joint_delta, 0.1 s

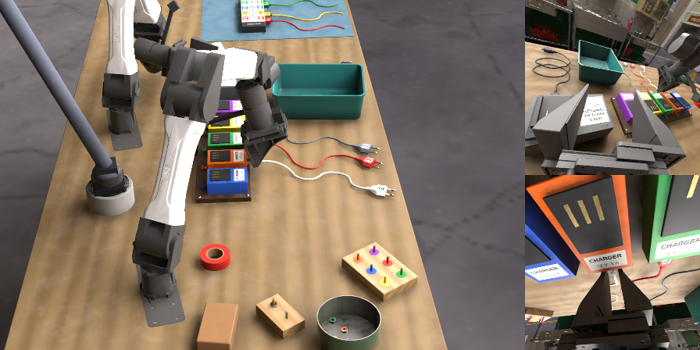R joints 52 35 79 60 104 64, 328 33 848, 26 -7 -96, 23 97 -1, 17. L joints -64 18 138 73 12 50, 294 388 949, 81 -57 -14, -55 -82 15, 75. Camera -20 -1559 1950, 18 80 -57, 97 -24 -2

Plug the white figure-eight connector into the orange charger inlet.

R500500500501500505490
